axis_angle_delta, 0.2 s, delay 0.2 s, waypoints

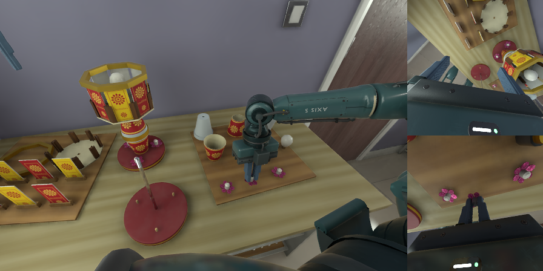R 328 -285 57, -20 3 -98, -18 -98 0, 13. L 523 211 373, 0 0 -100, 50 -86 0, 110. Base. Head -24 41. Camera 106 -34 484, 69 -30 -66, -40 -92 0

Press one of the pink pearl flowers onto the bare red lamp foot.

right position: 2.8 11.3 1.9; rotation: 0.78 -0.49 -0.38 0.1; gripper: 1.2
left position: 0.0 0.0 0.0
base: 0.0 0.0 0.0
head: 0.0 -0.2
